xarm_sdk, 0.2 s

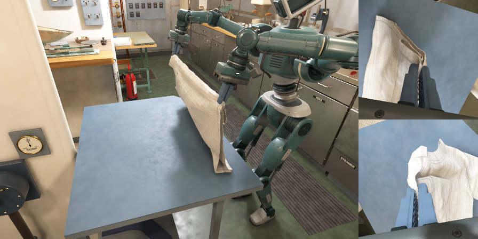R 529 -308 1150, 27 0 -96, -96 0 -27, 4. L 531 313 1153, 29 -1 -96, 96 0 29, 4. Base. Camera 865 921 1490, -24 -82 -52, -96 28 0
right.set_servo_cartesian([529.5, -307.8, 1150.3, -164.3, 0.0, -90.0])
right.set_gripper_position(30)
left.set_servo_cartesian([531.1, 312.8, 1152.6, 163.4, 0.6, 89.7])
left.set_gripper_position(29)
base.move(0.0, 0.0, 0.0)

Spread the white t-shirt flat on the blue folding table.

right.set_servo_cartesian([514.0, -307.4, 1150.3, -164.4, 0.0, -90.0])
right.set_gripper_position(47)
left.set_servo_cartesian([515.6, 313.2, 1152.6, 163.7, 0.4, 89.6])
left.set_gripper_position(0)
base.move(14.4, 0.0, 0.0)
